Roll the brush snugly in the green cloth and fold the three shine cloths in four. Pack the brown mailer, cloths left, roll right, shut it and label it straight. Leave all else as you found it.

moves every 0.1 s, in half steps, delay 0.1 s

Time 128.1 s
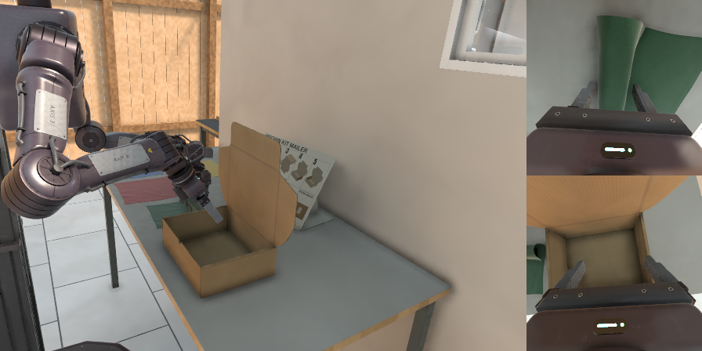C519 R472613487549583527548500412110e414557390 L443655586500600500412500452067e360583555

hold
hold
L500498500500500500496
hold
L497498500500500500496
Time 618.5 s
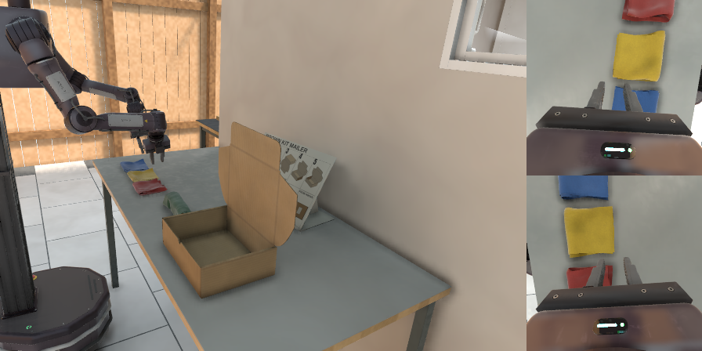C519 R386637657491591540583485553033e342575570 L363637693533591474416515448033e266561721

R495490472505500496503 L473490508504500493503
R495494479503500495500 L482494504
L491496500501500498500
hold
R500498500
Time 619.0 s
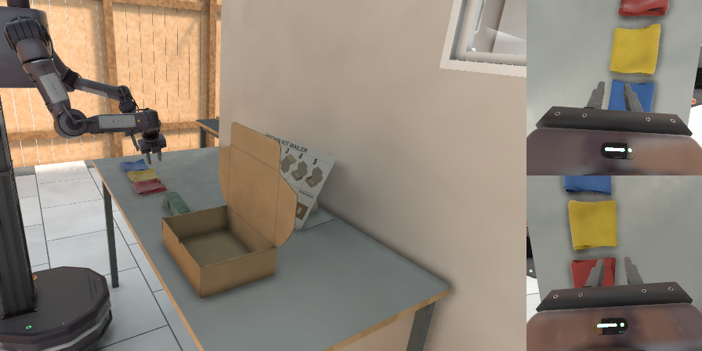C519 R385635652495590543583479552036e339576565 L358635694537590476417520448036e260560723

hold
hold
hold
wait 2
R500502500 L502500501
hold
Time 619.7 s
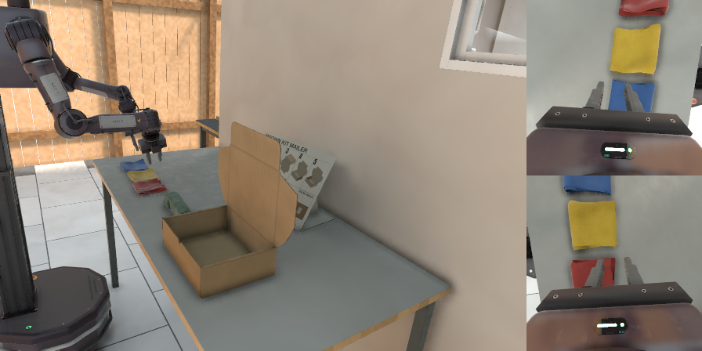C519 R385635652495590543583480552036e339576565 L359635694537590476417520448036e260560723

R500500500
hold
hold
B500499500
L498500499 B500492500
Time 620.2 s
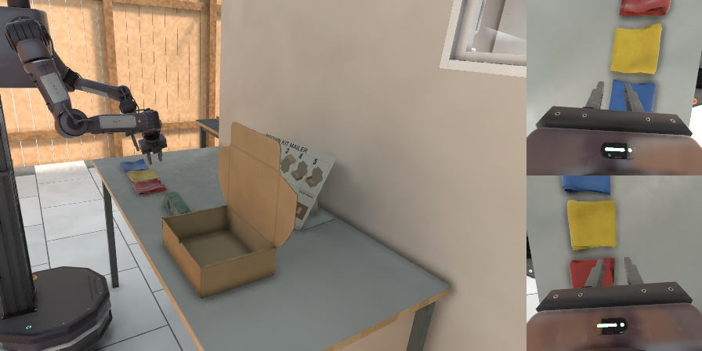C519 R386636652495590543583480552036e339576565 L359636694537590476417520448036e260560723

R499498497 B500480500
B500466500
R504500489502500501500 B501455499
R504500489 B501448499
B500446499
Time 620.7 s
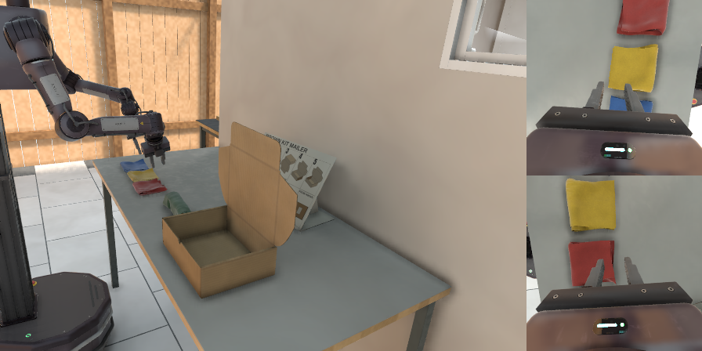C519 R395636635495590543583480552036e349575548 L369636677537590476417520448036e270560706

B500448500
B500455500
B500465500
B500478500
B500491500
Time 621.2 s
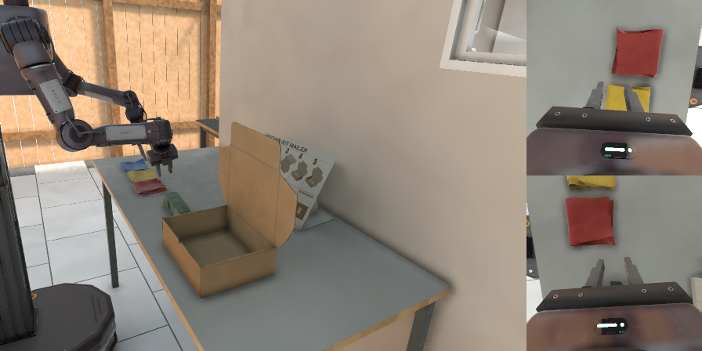C519 R406636615495590543583480552036e359576529 L380636657536590477417520448036e280560686

hold
hold
hold
hold
hold
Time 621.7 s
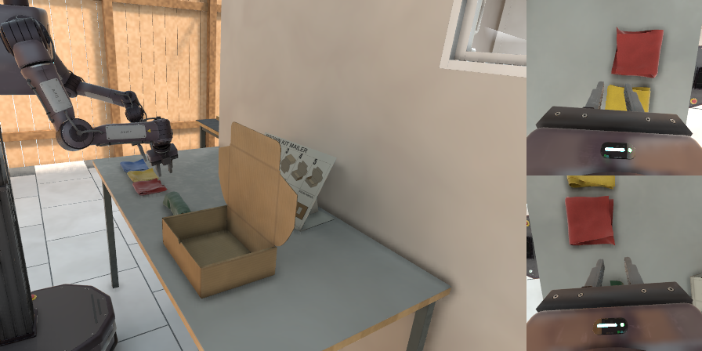C519 R406636616495590543583480552036e359575529 L379636658537590476417520448036e280560686

hold
hold
hold
hold
R493500501497508501500 L497498501
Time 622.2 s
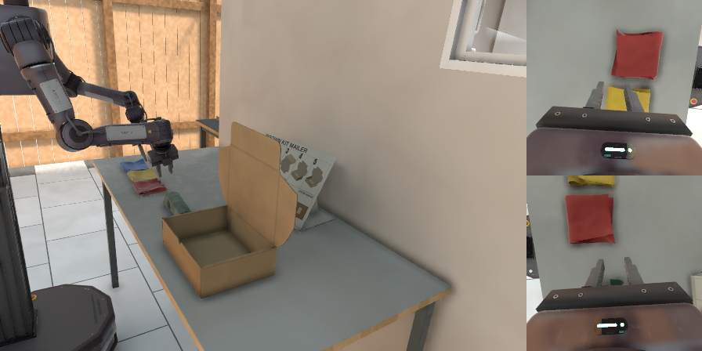C519 R406636616495590543583480552036e359575529 L379636658537590476417520448036e281560686

R489500503495516504500 L496498500
R485500506494518506500 L495498502
R485500506494520506503 L495498502
R484502505494522506500 L495498502
R484504505493524505500 L495500502
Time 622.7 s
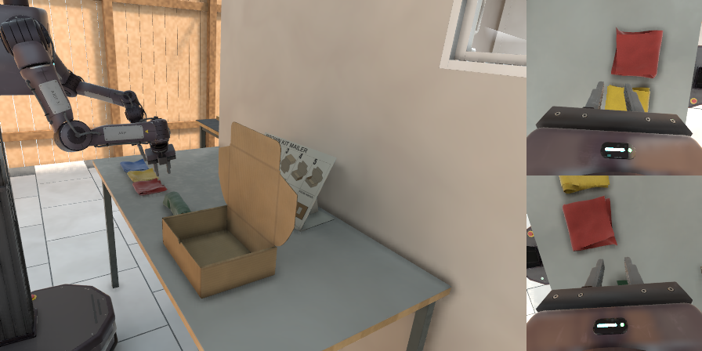C519 R403636617498592539592487537036e356577531 L379636658537590476417520448036e280560686

R483504507493526505500 L494500503
R482502508493526508500 L494498503
R480504507493526508500 L493498501
R481506506492528507503 L493500501
R482504508491530509500 L492500502
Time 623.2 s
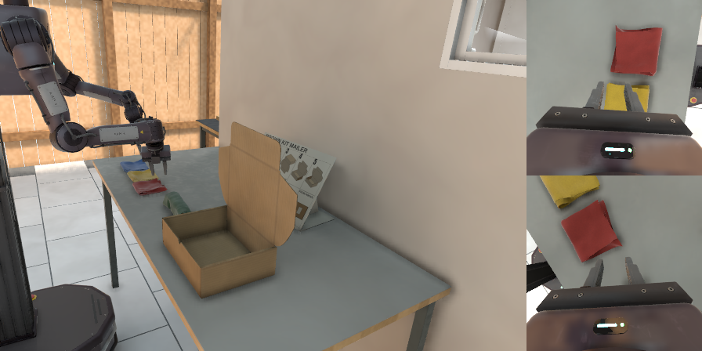C519 R398638619501595532599495513042e351579534 L377636659537590476417520448036e278560687

R483504511491530509500 L492498502
R481506510491530509500 L492498502
R481506510491532509503 L492498502
R482506508491532509500 L493498501
R481508510489532508500 L493498501
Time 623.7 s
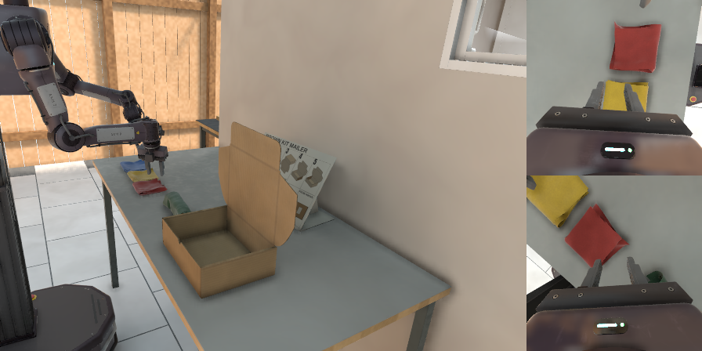C519 R393640623500597523599503484045e346580541 L375636661537590476417520448036e277559688

R484506512490534506500 L493498501
R485506515493534505500 L493498501
R482506516494534503500 L493498501
R482506516492534502500 L493500501
R482506517492534502500 L493500501
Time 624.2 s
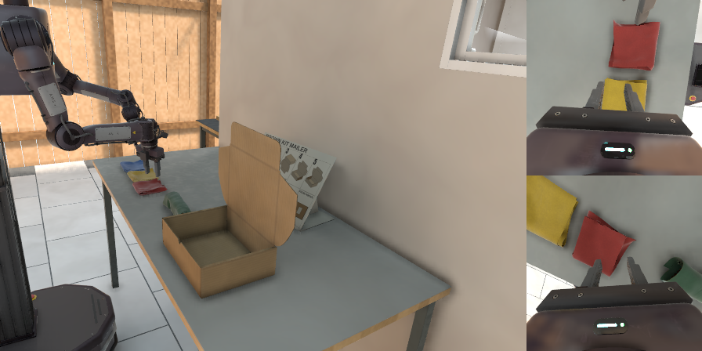C519 R389642627502599514588505452045e344580545 L374636661537590476417520448036e275558688

R484506516492532502500 L494498499
R485508515492532502500 L494498499
R485508515494532503500 L492498498
R486508513494530503500 L491498500
R488510509494530503500 L491498500
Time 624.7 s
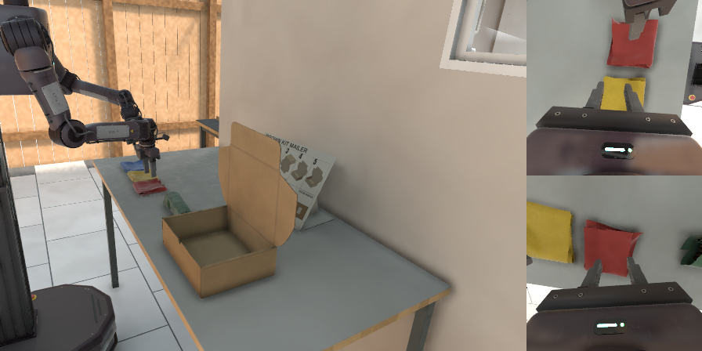C519 R385644632502600506569503427045e344579550 L372636662537590476417520448036e273558689

R493512505494528503500 L491498500
R494514503494526503500 L489498499
R496518500495520502500 L487498500
R496524498497514501500 L485498499
R499534497 L484498496
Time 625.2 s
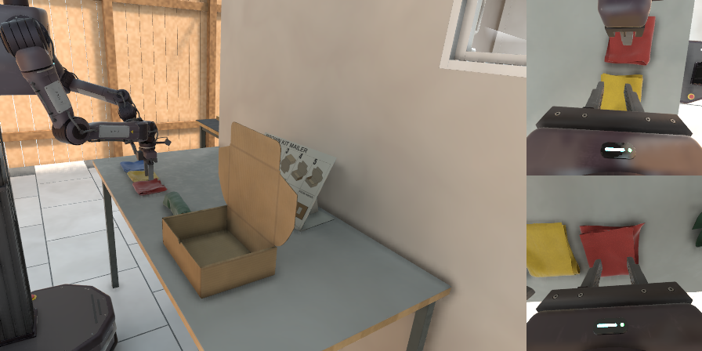C519 R384649634500600500552500415045e344578554 L369636663537590476417520448036e271557689

R499540497500502500500 L482498495
R500540496 L486500497
R499534497 L488500496
R499518497
hold
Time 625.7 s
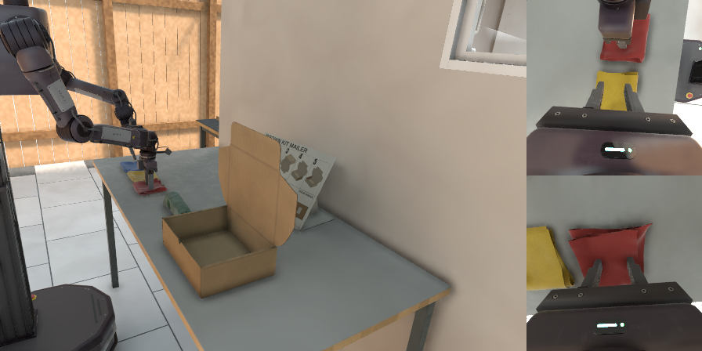C519 R384659634500600500551500414045e347577556 L366636662537590476417520448036e268556690

R499498497
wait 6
R499500497
R499502497
R499502497
R499502497
R499502497 L499498497
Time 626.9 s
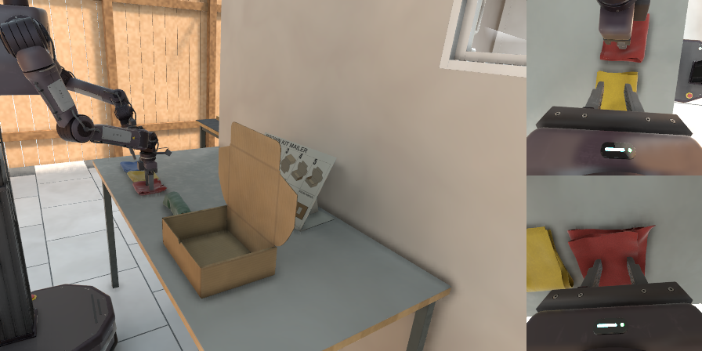C519 R384660634500600500551500414045e347577556 L366636662537590476417520448036e268556690

R499502497
hold
R499502497
hold
R499502497
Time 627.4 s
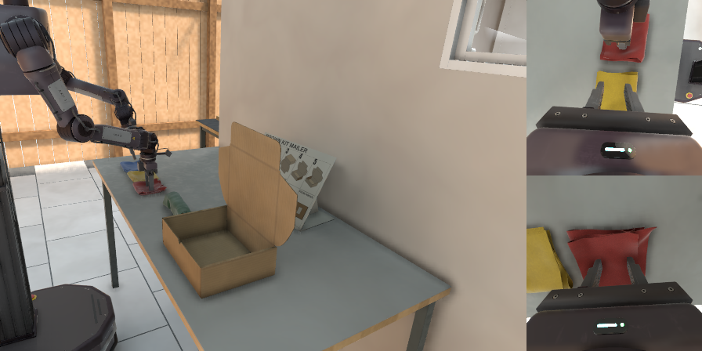C519 R384661634500600500551500414045e347577556 L366636662537590476417520448036e268556690

R496502495500496500500
R491502491500490500500
R490504485500484500500
R488504484500480500500
R487504482500478500500
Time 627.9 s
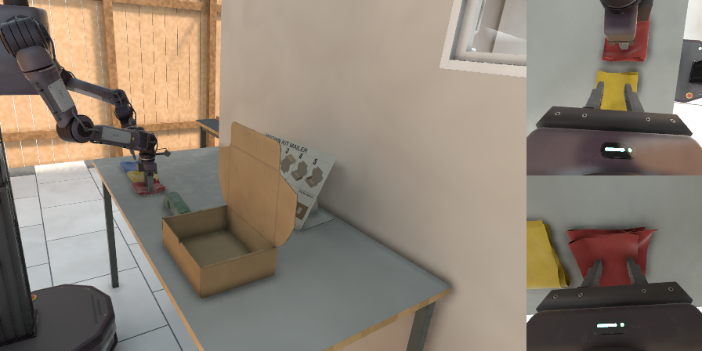C519 R382661632501600500558500418045e347577554 L366636662537590476417520448036e268556690

R485504481500476500500
R485506481499476502500
R485506481499476502500
R485506481499474502500
R483506482499472502500
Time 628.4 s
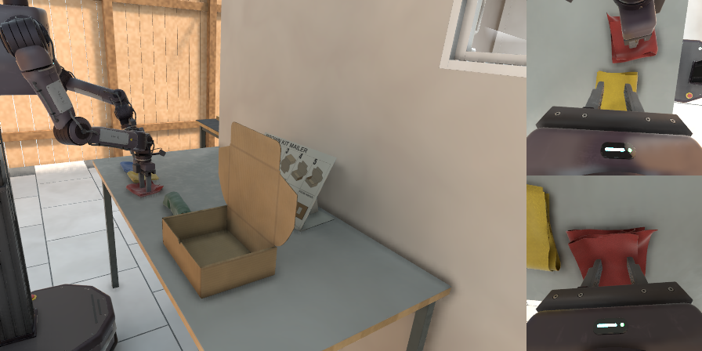C519 R379661629501600500574500433045e347578550 L366636662537590476417520448036e268556690

R482506483499470502500
R484506484499470502500
R484506487500468500500
R484506487500468500500
R486504488499468502500
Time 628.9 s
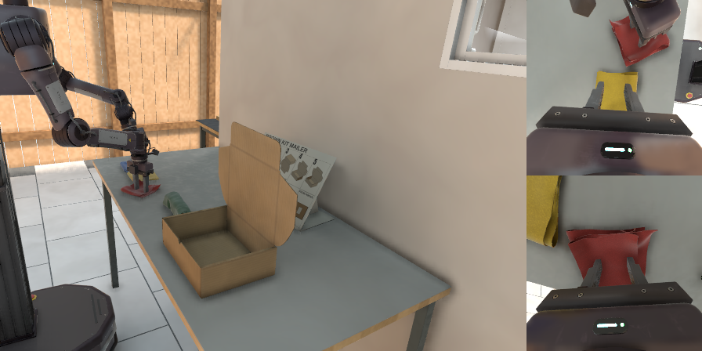C519 R376661627501600500590499457045e348579547 L366636662537590476417520448036e268556690

R486504488499468502500
R486506488499468502500
R488504489499466502500
R488504489499466502500
R488504489499468502500
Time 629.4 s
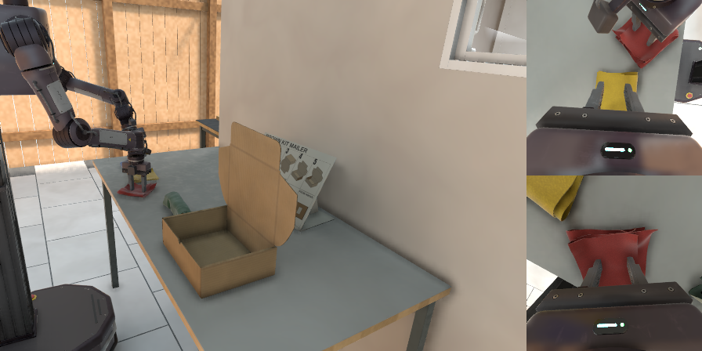C519 R373661625501600500599499486045e350578545 L366636662537590476417520448036e268556690

R488504489500468500500
R485504490500468500500
R485504490499468502500
R486504488499470502500
R484504487499472502500
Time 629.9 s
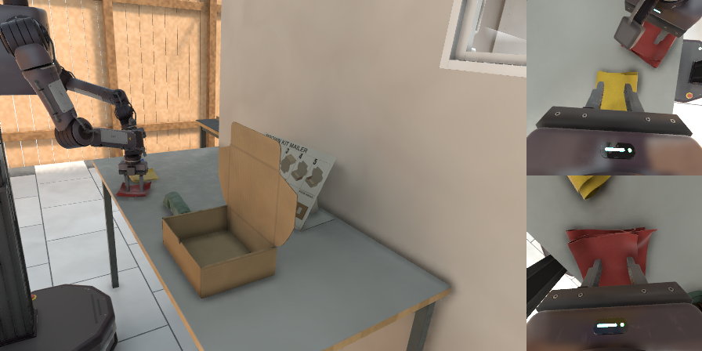C519 R370661623501600500599499515045e352578544 L366636662537590476417520448036e268556690

R484504487499472502500
R483504486500472500500
R481504485500474500500
R480504482499476502500
R478504481499478502500
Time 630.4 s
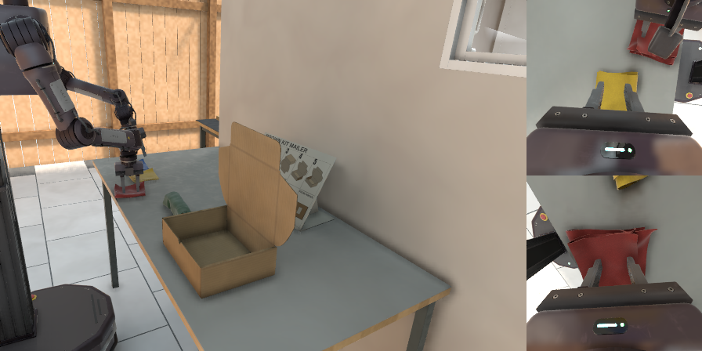C519 R366661621501600500592499539045e354578541 L366636662537590476417520448036e268556690

R476504482499480502500
R476504482499480502500
R482504483500486500500
R490504490500494500500
R495504493499498502500
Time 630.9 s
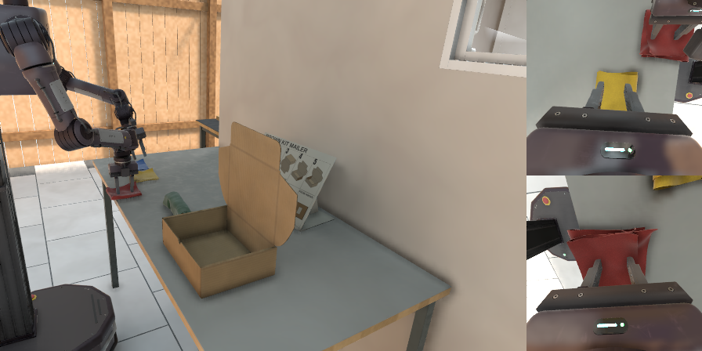C519 R361661618501600501585499552045e354578538 L366636662537590476417520448036e268556690

hold
hold
R497504494
R493504492
R491504491
R490504490
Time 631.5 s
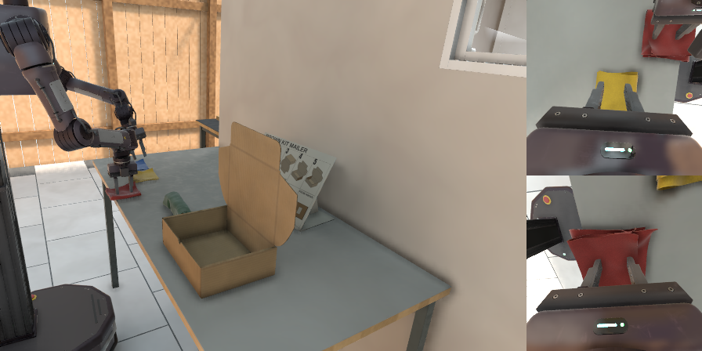C519 R361661618500600501585499553045e354578538 L366636662537590476417520448036e268556690

R491504491
hold
hold
R497494494 L491500484500500500504
R497482494 L482502470500500500509
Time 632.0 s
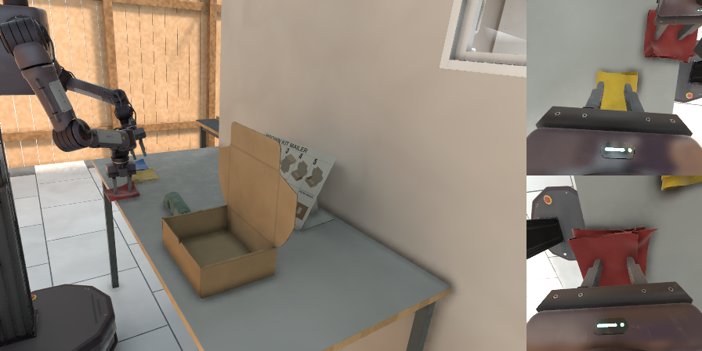C519 R360661617500600500585500553045e353578537 L366636662537590476417520448036e267556690

R496476495 L478504465
R497472496 L474504463500500500514
R497474496503500499500 L475504462501500498500
R499478497506498497503 L476506460504500497500
R504480493512496491500 L476506460508498493500
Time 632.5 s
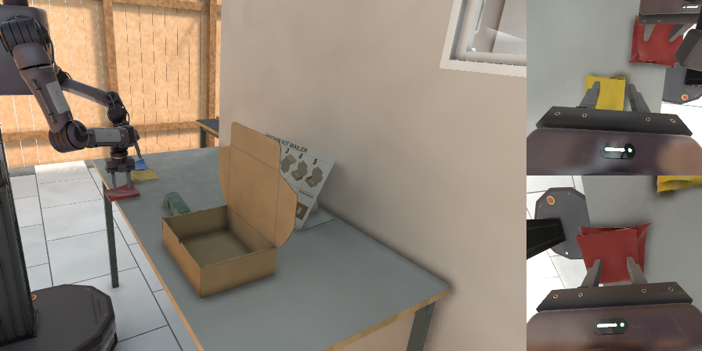C519 R359654617501600502585499553045e351579535 L359637652537590477417521448050e262557688

R504480488518496487506 L476504460513498489504
R502480480524496486500 L473504458516498488500
R501480473526496485503 L472504455516496488500
R502480467526494485500 L474504456517496486500
R502480462526494485500 L473502458517496486504
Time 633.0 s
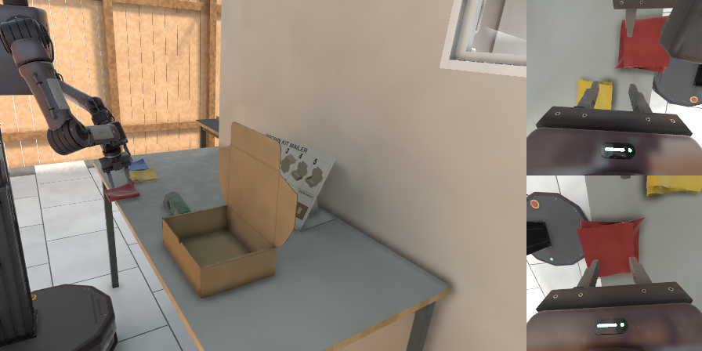C519 R360649612513597521581477554054e363571514 L352639641546588489421535450054e253557685

R500480459526494485500 L473502458517496486500
R499482456526496485505 L474504456518496484500
R497484455527496483500 L474504459518496484500
R496484457530496482503 L474504461518496484505
R492484464530496482500 L474506463518494484500
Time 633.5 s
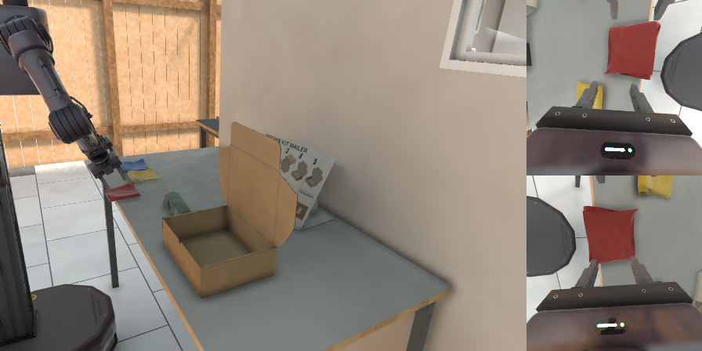C519 R359644601525586545573453550062e372556498 L345640630558582504428553454063e250562678

R488488471528496481503 L475506466518494484500
R481496481525496479500 L477510467518496483500
R477504488522498476500 L479516468519498478504
R467516494519500474500 L478524470519498474500
R462528495517502473505 L478530470519498474500
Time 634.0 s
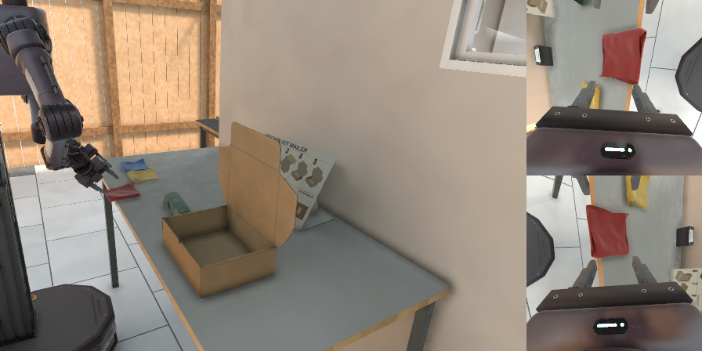C519 R355643594537566565559429538065e365561497 L339643620571569518441571463067e249571663

R462536498517502473500e447556539 L481534472516500475500
R467538498515500476500 L486534476515500476500
R481522501508500486500 L491522486509500484500e493510451
R493508501 L497506494502500496503e469496465
R500502500500502500500 Le458490468
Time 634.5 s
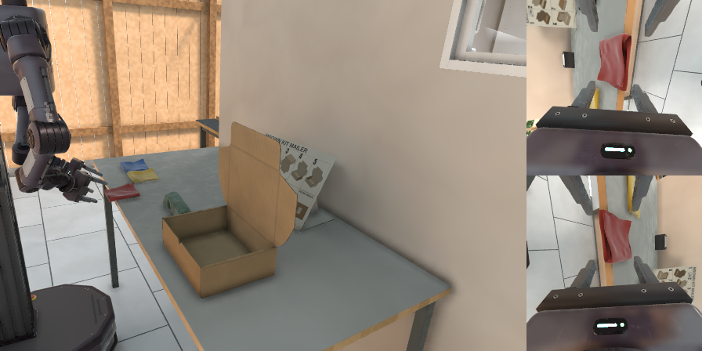C519 R347651594549550572544415529070e354571504 L335651614582551526456585472067e247575649

L500500500500500500500e457488465
R498498499500500500500 L497500501e458486464
Le461486463
Le465484460
Le467482457
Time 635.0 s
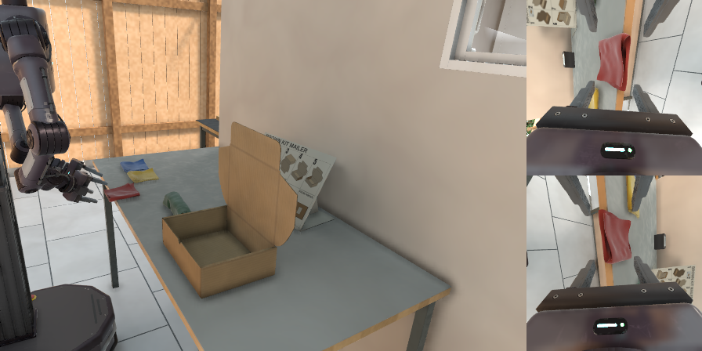C519 R347651594549550571545415529070e354571504 L335651614582551526456585472070e236572638

Le470482454
R499502502501500498500 Le476484453
R496514503507500492500 L499512497505500491500
R493526505511500483500 L498526495512500482500
R495528509514500478500 L504528497514500478500
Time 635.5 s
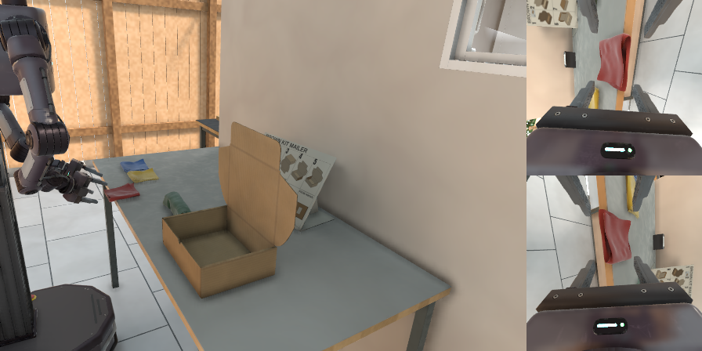C519 R347653594551546573541413526070e350574507 L335653614584547527459588475070e234570627

R501524512514500478500e435526531 L509524500511500479500e537516456
R508522511511500479500e433522527 L514524503512500482500
R512522511510500482500e437518532 L516522504511500483500
R516522513510500485500e440516540 L519520508511500483500
R516520513508500486500e443514546 L518518512509500484500
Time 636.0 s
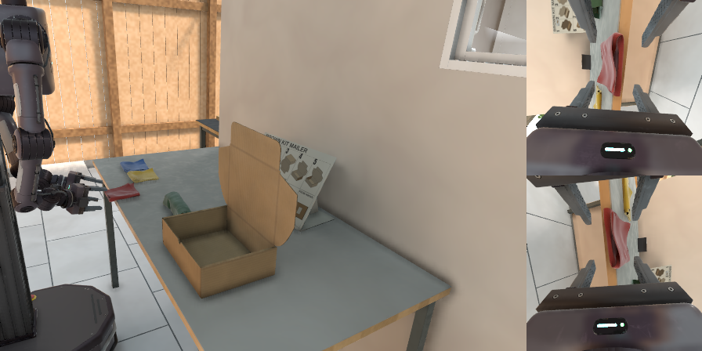C519 R349660597558526578523404515070e332580517 L338660614591527532477596486070e247575617

R508512507505500491500e462508532 L512512507505500491500
Re486504513
hold
R500500500
hold
